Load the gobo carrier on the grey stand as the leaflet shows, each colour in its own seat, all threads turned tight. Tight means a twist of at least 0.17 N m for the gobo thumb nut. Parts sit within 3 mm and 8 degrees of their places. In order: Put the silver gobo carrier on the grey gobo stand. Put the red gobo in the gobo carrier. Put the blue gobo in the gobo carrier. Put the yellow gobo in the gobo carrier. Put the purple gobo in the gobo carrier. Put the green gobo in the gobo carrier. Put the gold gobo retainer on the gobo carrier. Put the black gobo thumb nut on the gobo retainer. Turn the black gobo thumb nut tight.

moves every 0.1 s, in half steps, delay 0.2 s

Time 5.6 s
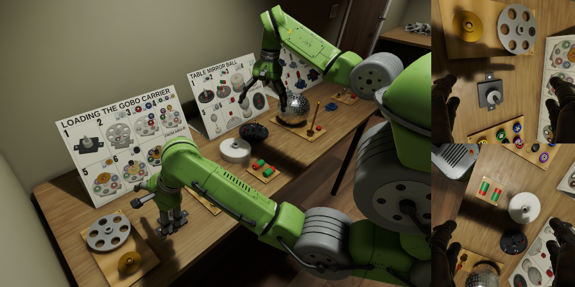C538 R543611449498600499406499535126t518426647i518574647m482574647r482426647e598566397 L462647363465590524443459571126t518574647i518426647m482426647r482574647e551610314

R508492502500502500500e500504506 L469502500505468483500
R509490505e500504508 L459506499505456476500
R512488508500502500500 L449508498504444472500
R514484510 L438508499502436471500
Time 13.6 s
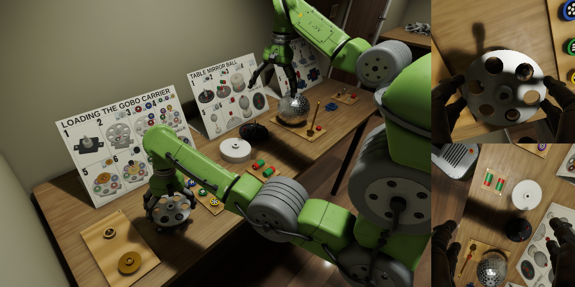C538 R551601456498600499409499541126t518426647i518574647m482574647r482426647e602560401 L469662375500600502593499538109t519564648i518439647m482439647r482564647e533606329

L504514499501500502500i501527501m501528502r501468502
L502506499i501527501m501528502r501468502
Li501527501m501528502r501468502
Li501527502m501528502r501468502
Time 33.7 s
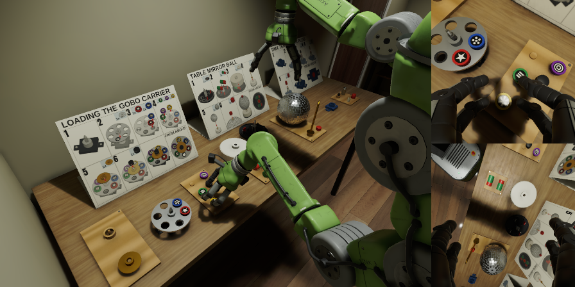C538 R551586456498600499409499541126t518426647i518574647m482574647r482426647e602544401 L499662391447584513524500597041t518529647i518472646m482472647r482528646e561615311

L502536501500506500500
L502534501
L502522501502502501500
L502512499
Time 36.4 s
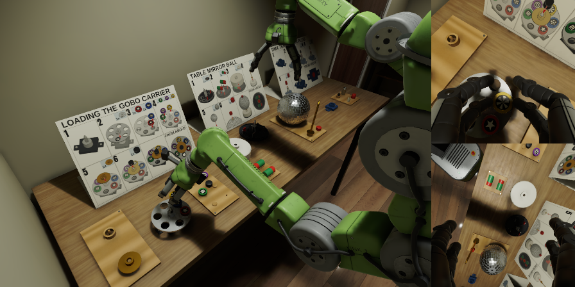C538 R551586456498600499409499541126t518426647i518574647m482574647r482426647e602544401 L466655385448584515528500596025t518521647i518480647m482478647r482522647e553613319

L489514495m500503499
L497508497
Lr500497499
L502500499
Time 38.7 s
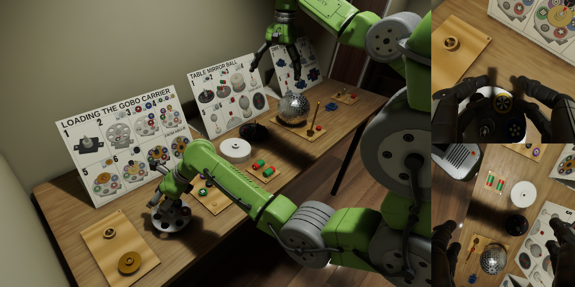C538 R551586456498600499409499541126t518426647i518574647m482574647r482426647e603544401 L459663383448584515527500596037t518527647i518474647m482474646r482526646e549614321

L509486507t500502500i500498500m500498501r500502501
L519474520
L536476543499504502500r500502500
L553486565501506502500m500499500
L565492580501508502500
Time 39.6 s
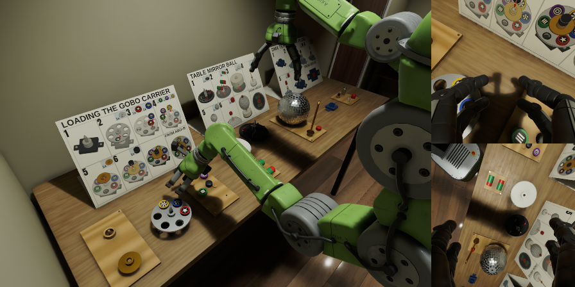C538 R551586456498600499409499541126t518426647i518574647m482574647r482426647e603544401 L474658403447583517532501595041t518528647i518472647m482472647r482529647e550613328

L550510560502506501500
L533510536
L519508520
L510504509
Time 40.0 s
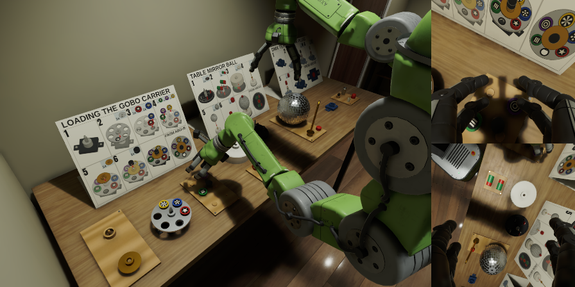C538 R551586456498600499409499541126t518426647i518574647m482574647r482426647e602544401 L487661420446582520536501593041t518528647i518472647m482472647r482529647e551612336

L507502504
hold
hold
hold
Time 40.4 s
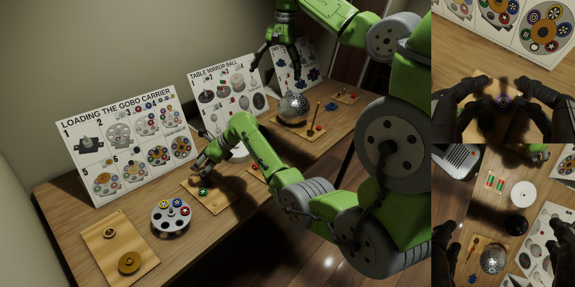C538 R551586456498600499409499541126t518426647i518574647m482574647r482426647e603544401 L490662424446582521537500593041t518528647i518472647m482472647r482529647e551612338

L501518498500502500500
L501534498
L501532498
L502522499
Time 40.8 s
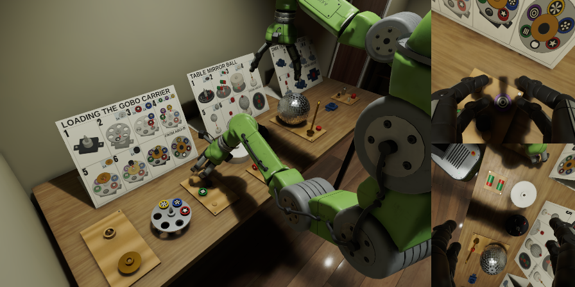C538 R551586456498600499409499541126t518426647i518574647m482574647r482426647e603544401 L490666424447582521537501593041t518528647i518472647m482472647r482529647e551613338

L502512499
hold
hold
hold
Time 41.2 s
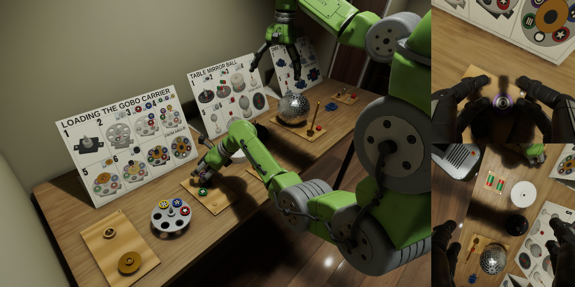C538 R551586456498600499409499541126t518426647i518574647m482574647r482426647e603544401 L489670424447582521537501593041t518528647i518472647m482472647r482529647e551614338

Lt500494500i500505500m500506500r500495500
hold
Lt500494500i500505500r500495500
Lt500499500i500501500m500501500r500498500
Lt500495498i500506498m500506498r500494498
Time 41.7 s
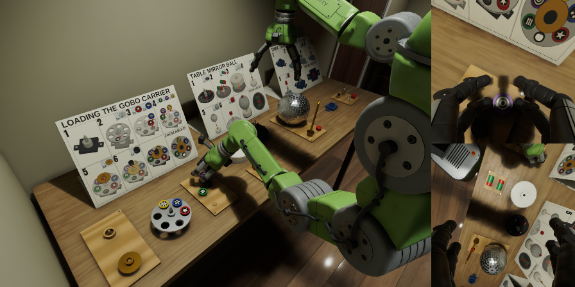C538 R551586456498600499409499541126t518426647i518574647m482574647r482426647e602544401 L489670424447582521537500593032t518523647i518476647m482476647r482525647e551614338

Lt500499500i500502500m500502500r500498500
L501490496t500497499i500504499m500505499r500496499
L498476491500496500500t500495499i500508498m500510497r500491498
L489464480501490498500t500501500i500500501m500501500r500498500
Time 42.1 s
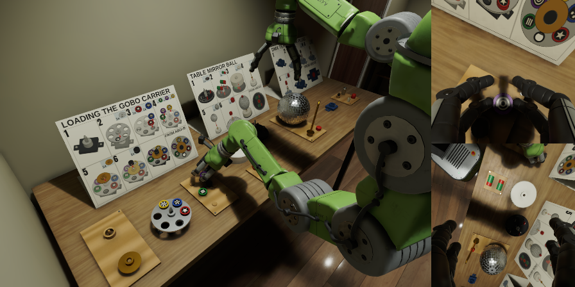C538 R551586456498600499409499541126t518426647i518574647m482574647r482426647e602544401 L489670424447582521537500593025t518520646i518479646m482478647r482523646e551614338

L477458462499482496500
L465454447499474496500
L457456432499466496500i500498500
L451460422499460496500r500497500
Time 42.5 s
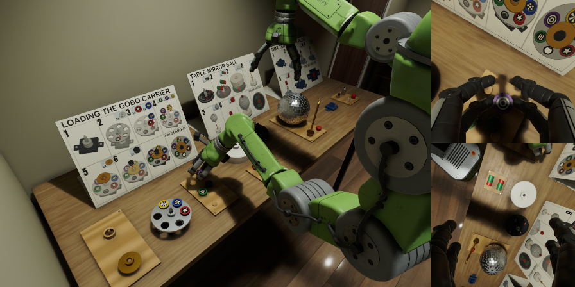C538 R551586456498600499409499541126t518426647i518574647m482574647r482426647e603544401 L486662418447583516528499596024t518520646i518481647m482478647r482523647e550613337

L448466419499458498500
L447472416496458499500
L447480415496458501500m500502499
L446488412497458503500m500503499r500497499
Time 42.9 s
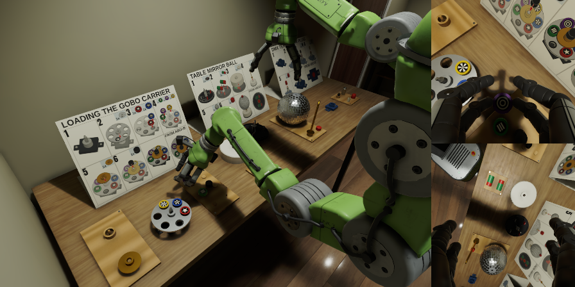C538 R551586456498600499409499541126t518426647i518574647m482574647r482426647e602544401 L474654401447585501500499600026t518521646i518479646m482478647r482522647e548610334

L444498412498460506500
L450510418498464506500
L459522430496472505500
L471528448497482503500m500504499r500497499
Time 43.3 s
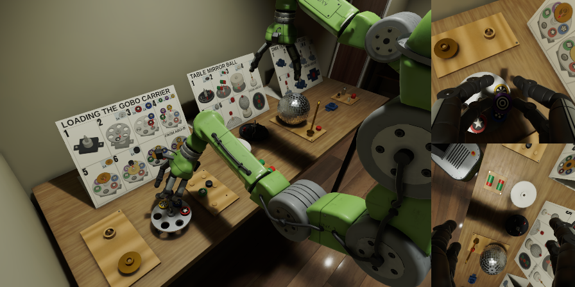C538 R551586456498600499409499541126t518426647i518574647m482574647r482426647e603544401 L462653382447583484470499595026t518521646i518479646m482478647r482522647e544610332

L483524470499492504500
L494516486
L500508494
L503502497500500500500m500505499r500496499
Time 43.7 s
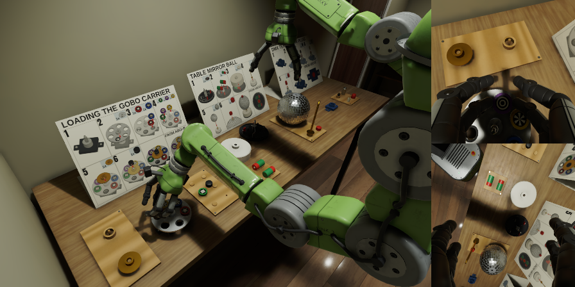C538 R551586456498600499409499541126t518426647i518574647m482574647r482426647e603544401 L456659372448582477459500591026t518521646i518479646m482478647r482522647e542611330

hold
L501498498
hold
L502498499
Lm500505499
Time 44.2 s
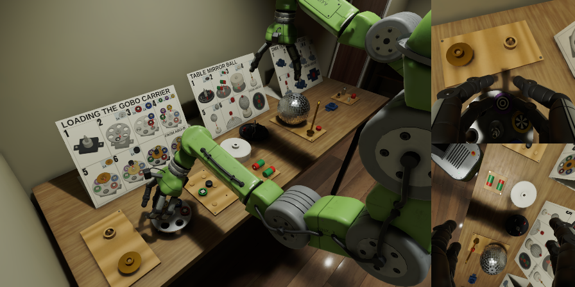C538 R551586456498600499409499541126t518426647i518574647m482574647r482426647e603544401 L456659371448582477459500591026t518521646i518479646m482478647r482522647e542612330

L504502499
L502508499
L502512499
L502510499
L502506499m500506498r500495499
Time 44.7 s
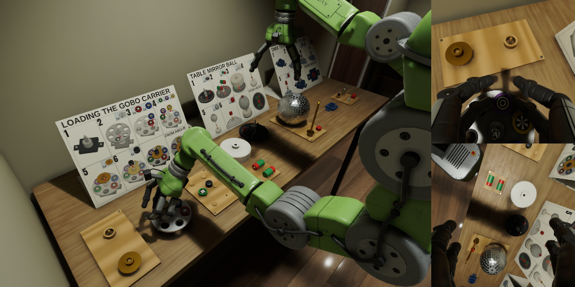C538 R551586456498600499409499541126t518426647i518574647m482574647r482426647e603544401 L456661371448582477460500591026t518521646i518479646m482478647r482522647e542612330

L502502499
hold
hold
Lt500506500i500494500m500499499r500501499
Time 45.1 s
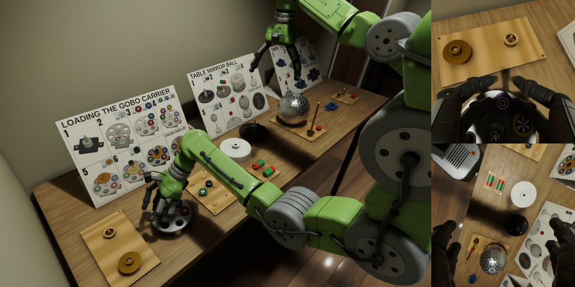C538 R551586456498600499409499541126t518426647i518574647m482574647r482426647e603544401 L456662371448582477459500591026t518521646i518479646m482479647r482522647e542613330

Lm500498499r500502499
Lm500497499r500503499
Lm500497499r500503499
Lm500497500r500503500
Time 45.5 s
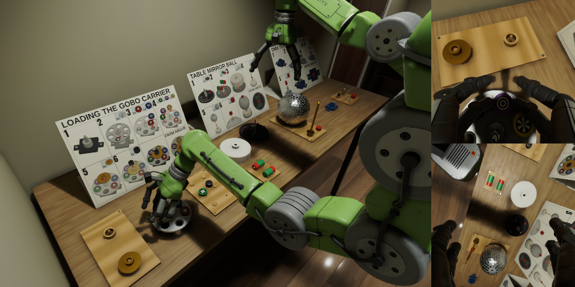C538 R551586456498600499409499541126t518426647i518574647m482574647r482426647e603544401 L456663371448582477459500591035t518526646i518475646m482477646r482523646e542613330

Lm500497501r500503500
Lr500502501
hold
Lm500499501
L504488499t500502500i500498500m500497501r500502500
L506468500m500496501
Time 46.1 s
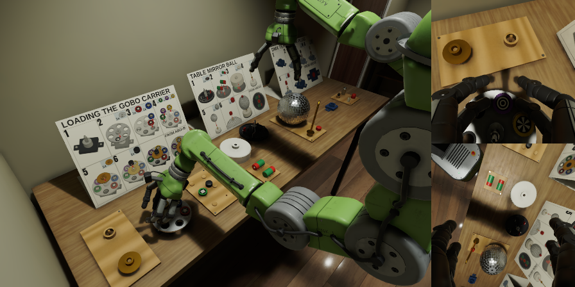C538 R551586456498600499409499541126t518426647i518574647m482574647r482426647e603544401 L456663371448582477459500591037t518527646i518474646m482474646r482527646e542613330

L518454511503496497500m500498500
L538452529507490491500
L559468548508484488500
L576492563511480484500e493474540
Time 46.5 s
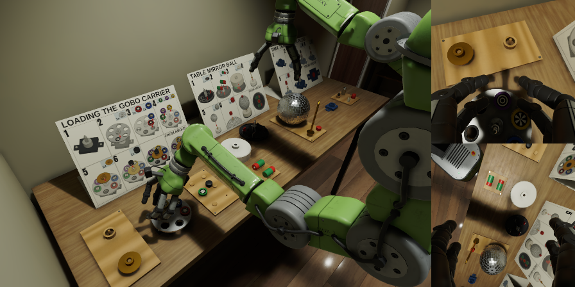C538 R551586456498600499409499541126t518426647i518574647m482574647r482426647e603544401 L458657373449583477459499591041t518529646i518472647m482471647r482528646e543611330

L582514569511478482500e494480542
L584528569509478482500e496488545
L576534563509480484500e497494541
L564530553508484488500
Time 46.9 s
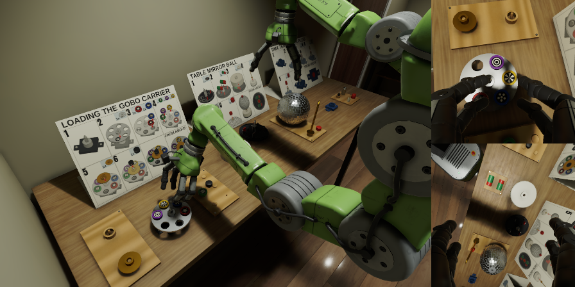C538 R551586456498600499409499541126t518426647i518574647m482574647r482426647e603544401 L473655386461589478446498584041t518529646i518472647m482471647r482529646e542606337

L552522537505490491500
L533514522502496494500
L520508512503498497500
L510502507
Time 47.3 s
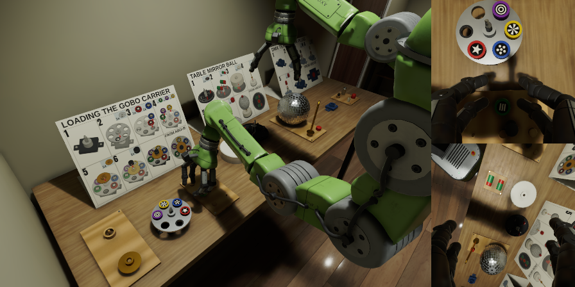C538 R551586456498600499409499541126t518426647i518574647m482574647r482426647e603544401 L487662397472593477436500577041t518529646i518472647m482471647r482529646e543606344

L506500502
hold
L502498499
hold
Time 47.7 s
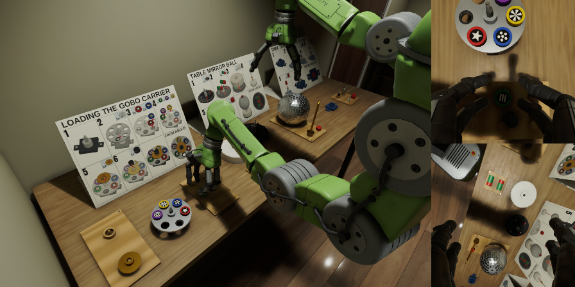C538 R551586456498600499409499541126t518426647i518574647m482574647r482426647e603544401 L489663400473594478436500576041t518529646i518472647m482471647r482529646e543606345

hold
L502518499
L502534499
L502534499
L502522501500500500500
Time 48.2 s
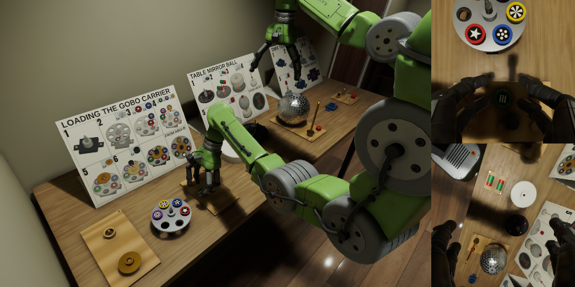C538 R551586456498600499409499541126t518426647i518574647m482574647r482426647e603544401 L489666400474594478436500576041t518529646i518472647m482471647r482529646e543607345

L502512499
hold
hold
hold
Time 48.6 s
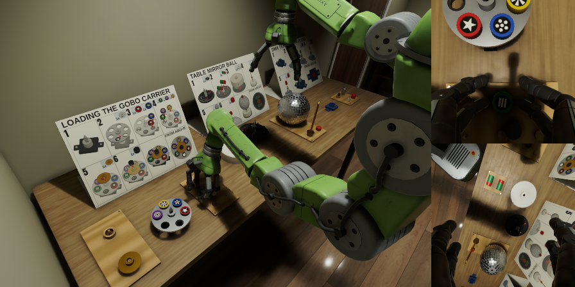C538 R551586456498600499409499541126t518426647i518574647m482574647r482426647e603544401 L489671400474594478436500576041t518529646i518472647m482471647r482529646e543608345

Lt500496500i500505500m500505500r500496500
hold
Lt500496500i500505500m500505500r500496500
Lt500496500i500504500m500505500r500496500
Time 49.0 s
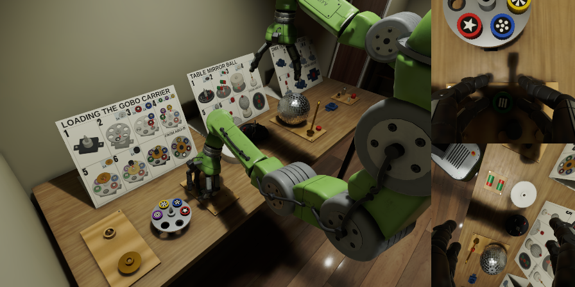C538 R551586456498600499409499541126t518426647i518574647m482574647r482426647e603544401 L489671400474594478436500577037t518527646i518474647m482473647r482527646e543608345

Lt500499500i500501500m500501500r500499500
Lt500497499i500506498m500506498r500495499
Lt500499500i500501500m500501500r500499500
Li500503499m500504499r500497499
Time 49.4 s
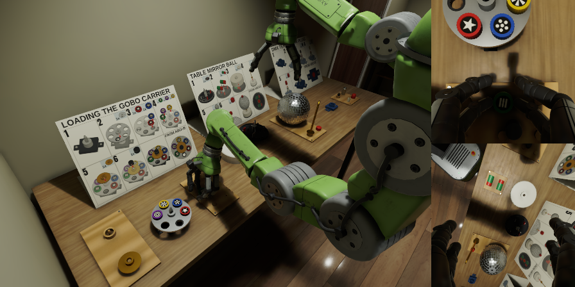C538 R551586456498600499409499541126t518426647i518574647m482574647r482426647e603544401 L489671400474594478436500577029t518523646i518478646m482477647r482524646e543608345

Lt500496499i500507498m500509498r500492498
Lt500492497i500513496m500515495r500486496
Lt500492497r500486496
Lm500514495
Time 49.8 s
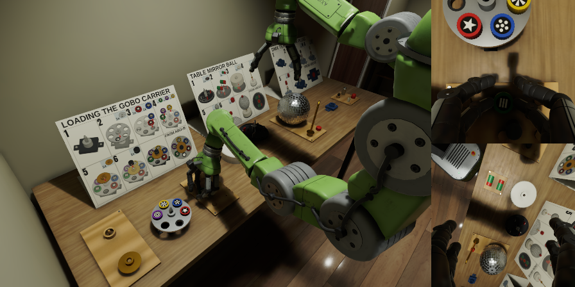C538 R551586456498600499409499541126t518426647i518574647m482574647r482426647e603544401 L489671400474594478436500577021t518520645i518483645m482480646r482522646e543608345

L502488499t500506503i500489504m500499501r500499501
L502470499
L498448493501508498500m500499501
L492428485501518496500
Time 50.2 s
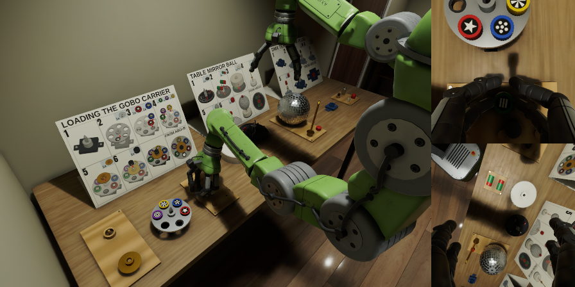C538 R551586456498600499409499541126t518426647i518574647m482574647r482426647e603544401 L489669400474594478436500577015t518517645i518487644m482479647r482523647e543608345

L480422474502534494500
L470428460502552492500m500501499r500497500
L460442449503566490500
L455460444502572492500m500502499
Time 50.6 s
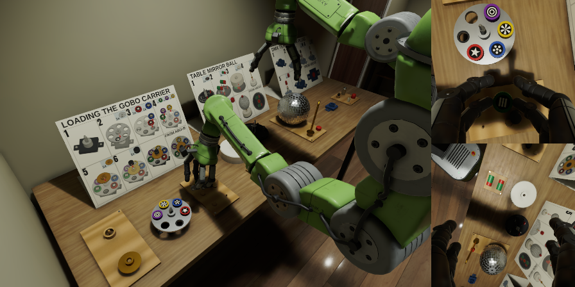C538 R551586456498600499409499541126t518426647i518574647m482574647r482426647e603544401 L486654396473595485452500588026t518521646i518479647m482478647r482522647e543605341

L455478444501576496500r500497499
L456492442502578501500m500503499
L457506440503578505500
L457518438504576507500
